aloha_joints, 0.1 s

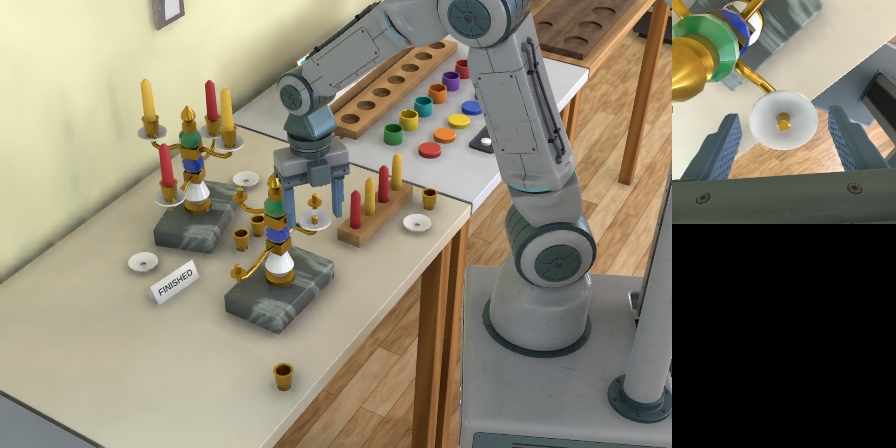R joints -8 14 -32 122 13 50 31, 420 -123 206, -4 6 -100, -89 -46 1, 68. Torso joints 592. Base. Camera 233 1153 1153, 9 -79 -60, -99 -11 -1
[-0.146, 0.240, -0.561, 2.135, 0.219, 0.873, 0.538, 0.62, 0.592, 0.000, 0.000, 0.000]

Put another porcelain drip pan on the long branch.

[-0.128, 0.177, -0.586, 2.127, 0.171, 0.925, 0.516, 0.67, 0.592, 0.000, 0.000, 0.000]
